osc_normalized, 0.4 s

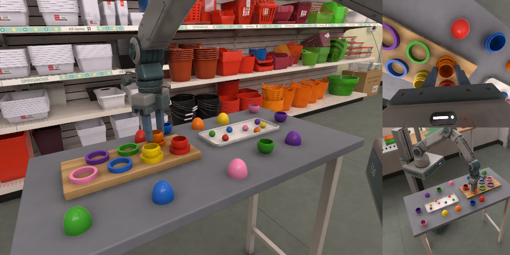R 672 -63 57, 0 0 -100, 0 -100 0, 44. Base. Camera 291 424 304, 44 -82 -36, -89 -46 -4

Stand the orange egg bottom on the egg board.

[0.002, -0.003, -0.027, 0.000, 0.000, 0.000, 0.25, 0.000, 0.000, 0.000]
